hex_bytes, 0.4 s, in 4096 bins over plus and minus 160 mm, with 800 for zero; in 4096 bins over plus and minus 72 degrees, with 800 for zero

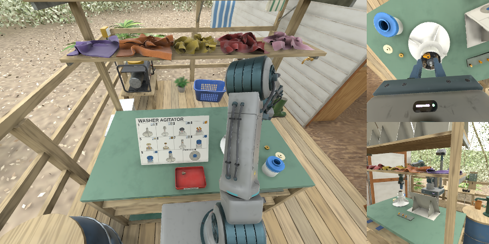R 381 569 532, -1 100 1, -97 -1 22, 30. Base. Camera 824, 0 71 70, 100 0 0

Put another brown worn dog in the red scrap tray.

6268D47FE80380881DBB3800800800
